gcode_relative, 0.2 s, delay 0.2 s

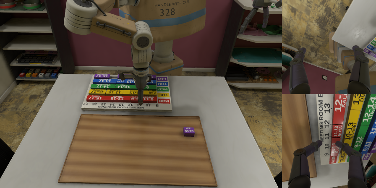R 284 -298 60, -12 7 -99, -85 50 14, 36, tips 0 -27 146, 0 26 146. L 339 241 291, 0 0 -100, 0 -100 0, 126, tips 0 75 146, 0 -74 147. Base. Camera 915 -644 661, -68 37 -63, 48 88 0

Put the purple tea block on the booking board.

T1 G91 G1 X47.4 Y18.9 Z0.6 A-0.8 B-1.3 C-0.1 S37.2
T2 G91 G1 X-0.2 Y0.4 Z0.0
